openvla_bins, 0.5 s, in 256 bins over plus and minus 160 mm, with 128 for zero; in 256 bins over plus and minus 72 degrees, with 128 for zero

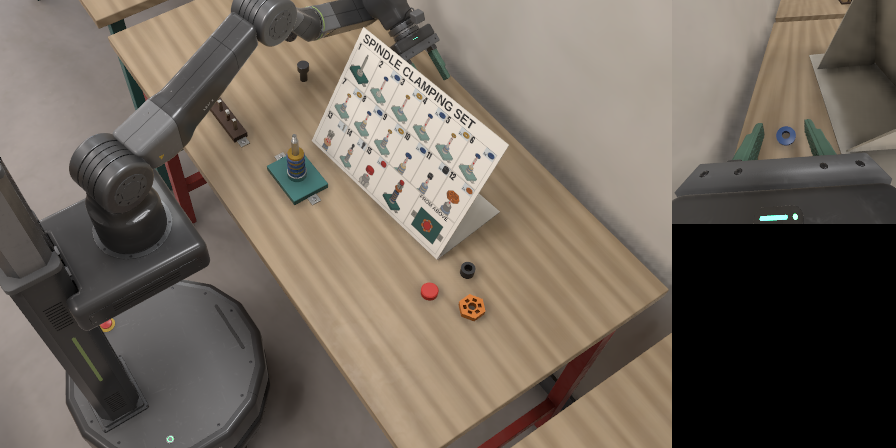R 229 -333 1793, 52 84 14, -77 54 -35, 58. Base. Camera 2249, 0 -55 -83

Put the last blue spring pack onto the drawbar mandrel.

129 137 144 128 128 127 134 128 128 128
